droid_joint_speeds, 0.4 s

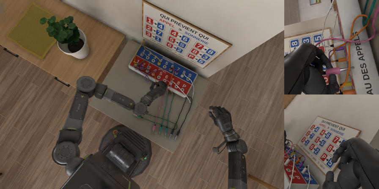R joints 99 46 -123 70 37 52 56, 611 -173 197, 33 72 -60, 25 55 80, 10, tips 17 29 106, 18 65 108, 6 43 74, -10 41 66, -21 39 60. L joints 69 36 -94 108 -17 -72 32, 584 137 102, 76 53 -39, -63 74 -22, 2, tips 18 -35 106, 18 -58 108, 6 -46 63, -10 -43 55, -22 -42 51. Torso joints 270. Base. Camera 339 71 1050, 12 10 -99, 64 -77 0

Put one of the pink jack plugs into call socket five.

[0.00, 0.00, 0.00, 0.00, 0.00, 0.00, 0.00, 0.89, 0.000, 0.000, 0.000, 0.000, 0.000, 0.000, 0.000, 0.000, 0.000, 0.000, 0.000, 0.000, 0.000, 0.000, 0.000, 0.08, 0.04, -0.01, -0.02, 0.08, 0.06, 0.00, 1.00, 0.000, 0.000, 0.000, 0.000, 0.000, 0.000, 0.000, 0.000, 0.000, 0.000, 0.000, 0.000, 0.000, 0.000, 0.000, 0.001, 0.000, 0.000, 0.000]
